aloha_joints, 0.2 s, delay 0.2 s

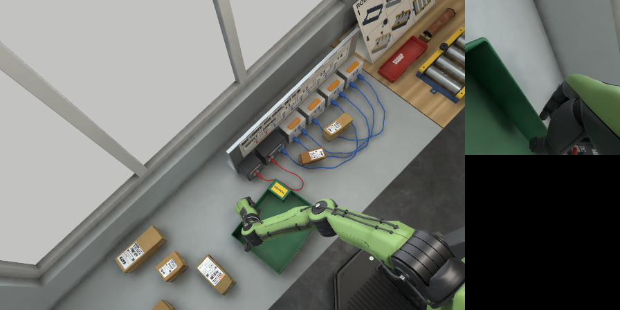R joints 1 42 46 -66 63, 214 -650 52, -52 -4 -85, 13 -99 -4, 17, tips 15 24 124, 15 69 125, 7 43 74, -10 40 66. Torso joints 900. Base. Camera 329 -294 1621, -12 -34 -93, -73 67 -15
[0.014, 0.730, 0.806, -1.160, 1.102, 0.18, 0.015, 0.024, 0.124, 0.015, 0.069, 0.125, 0.007, 0.043, 0.074, -0.010, 0.040, 0.066, 0.900, 0.000, 0.000, 0.000]

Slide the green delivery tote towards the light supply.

[0.019, 0.724, 0.776, -1.114, 1.112, 0.18, 0.015, 0.024, 0.124, 0.015, 0.069, 0.125, 0.007, 0.044, 0.074, -0.010, 0.040, 0.065, 0.900, 0.000, 0.000, 0.000]
